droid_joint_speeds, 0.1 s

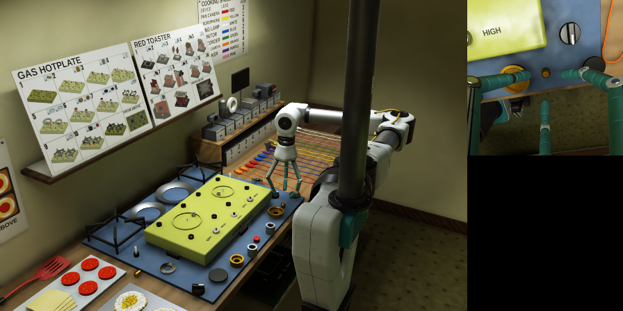R joints 89 98 -87 109 -90 90 -38, 356 -488 80, 0 0 -100, -65 -76 0, 52, tips 0 -31 200, 29 17 200, -29 17 200. Torso joints 345. Base. Camera -216 776 914, 48 -76 -44, -85 -53 -1

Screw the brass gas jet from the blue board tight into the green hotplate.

[-0.04, -0.01, -0.03, 0.00, -0.02, -0.07, 0.02, 0.81, 0.000, 0.000, 0.000, 0.000, 0.000, 0.000, 0.000, 0.000, 0.000, 0.000, 0.000, 0.000, 0.00]
